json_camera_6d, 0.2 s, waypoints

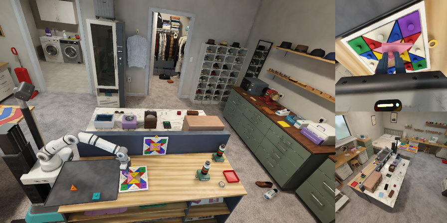R -342 515 1312, 6 87 49, 13 -50 86, 14. Base. Camera 1255, 13 -84 -53
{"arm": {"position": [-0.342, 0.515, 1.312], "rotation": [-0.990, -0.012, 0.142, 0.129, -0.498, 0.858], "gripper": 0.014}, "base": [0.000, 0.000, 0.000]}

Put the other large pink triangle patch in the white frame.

{"arm": {"position": [-0.267, 0.536, 1.322], "rotation": [-0.900, -0.109, 0.421, 0.425, -0.430, 0.797], "gripper": 0.000}, "base": [0.000, 0.000, 0.000]}
